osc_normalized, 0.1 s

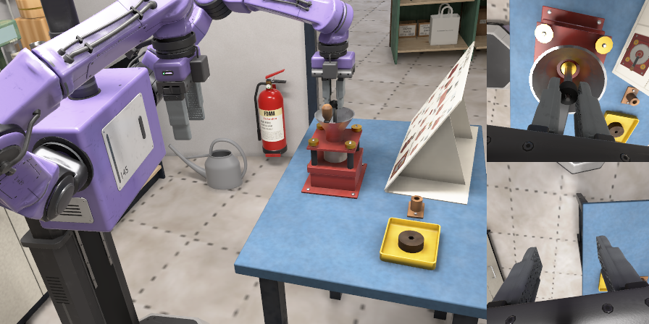R 340 -152 368, 0 0 -100, 0 100 0, 66. L 559 255 224, 0 0 -100, 99 -14 0, 21. Base. Camera 634 -855 710, -24 83 -50, 97 22 -11

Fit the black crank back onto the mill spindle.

[0.000, 0.000, 0.000, 0.000, 0.000, 0.000, -0.40, 0.000, 0.000, -0.014, 0.000, 0.000, 0.000, 1.00, 0.000, 0.000, 0.000]
